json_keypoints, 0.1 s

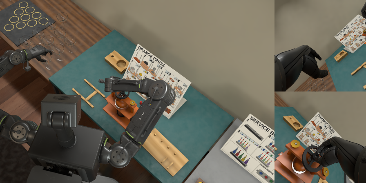R 507 -124 287, -1 0 -100, 90 -44 -1, 12, tips 13 29 104, 20 53 105, 5 53 105, -8 35 49, -18 34 45. L 559 310 378, 34 -25 -91, -74 52 -42, 23, tips 13 -15 104, 12 -64 105, 6 -36 62, -8 -34 55, -18 -33 50. Base. Camera -289 -322 1622, 52 7 -85, 22 -98 5
{"right": {"points": [507.4, -123.7, 407.2, 492.2, -116.8, 287.3, 520.8, -130.6, 287.0], "thumb": [13.0, 29.0, 103.5], "index": [20.1, 53.3, 104.9], "middle": [5.2, 53.4, 104.6], "ring": [-8.3, 34.9, 49.5], "little": [-18.1, 33.9, 45.3]}, "left": {"points": [517.6, 339.7, 486.2, 543.1, 321.3, 368.4, 574.9, 299.0, 386.6], "thumb": [12.8, -14.7, 104.3], "index": [12.4, -64.0, 105.4], "middle": [5.6, -36.2, 62.0], "ring": [-8.2, -34.0, 55.2], "little": [-18.1, -32.9, 49.6]}, "base": [0.0, 0.0, 0.000]}

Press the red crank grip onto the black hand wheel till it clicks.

{"right": {"points": [507.5, -123.6, 407.1, 483.5, -112.4, 287.3, 529.6, -134.7, 287.0], "thumb": [12.6, 17.6, 104.0], "index": [20.3, 61.5, 105.1], "middle": [5.4, 61.3, 105.3], "ring": [-8.3, 34.6, 51.8], "little": [-17.6, 33.3, 48.4]}, "left": {"points": [517.6, 339.7, 486.0, 543.1, 321.3, 368.2, 574.9, 299.0, 386.4], "thumb": [12.8, -14.1, 104.5], "index": [12.5, -64.2, 104.7], "middle": [5.6, -36.3, 62.1], "ring": [-8.2, -34.0, 54.4], "little": [-17.4, -33.1, 48.8]}, "base": [0.1, -0.1, 0.000]}
